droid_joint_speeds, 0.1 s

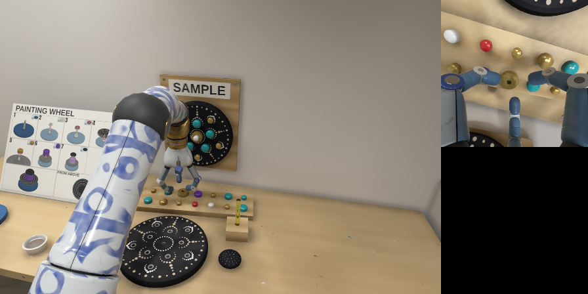R joints -7 47 17 68 -13 68 -69, 612 162 853, -1 0 -100, -5 100 0, 45, tips 0 -30 133, 27 15 133, -26 15 133. Torso joints 434. Base. Camera -44 -263 1377, 82 36 -44, 41 -91 1

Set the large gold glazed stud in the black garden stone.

[-0.09, 0.07, -0.16, -0.10, 0.04, -0.05, 0.50, 0.68, 0.000, 0.000, 0.000, 0.000, 0.000, 0.000, 0.000, 0.000, 0.000, 0.000, 0.000, 0.000, 0.00]
